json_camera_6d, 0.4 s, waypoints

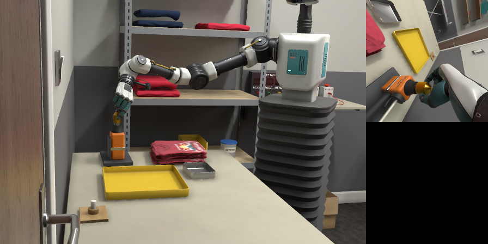R -268 -25 1750, -46 89 0, 38 20 -90, 18, tips 15 23 125, 15 68 125, 7 45 63, -10 43 56, -22 41 51. Base. Camera 539, 4 -98 -20
{"arm": {"position": [-0.268, -0.025, 1.750], "rotation": [0.798, 0.415, 0.436, 0.385, 0.205, -0.900], "gripper": 0.018, "thumb": [0.015, 0.023, 0.125], "index": [0.015, 0.068, 0.125], "middle": [0.007, 0.045, 0.063], "ring": [-0.010, 0.043, 0.056], "little": [-0.022, 0.041, 0.051]}, "base": [0.000, 0.000, 0.000]}

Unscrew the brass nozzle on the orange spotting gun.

{"arm": {"position": [-0.267, -0.026, 1.750], "rotation": [0.892, 0.452, 0.025, -0.071, 0.195, -0.978], "gripper": 0.028, "thumb": [0.016, 0.016, 0.125], "index": [0.015, 0.077, 0.125], "middle": [0.007, 0.044, 0.068], "ring": [-0.010, 0.041, 0.058], "little": [-0.021, 0.039, 0.053]}, "base": [0.000, 0.000, 0.000]}
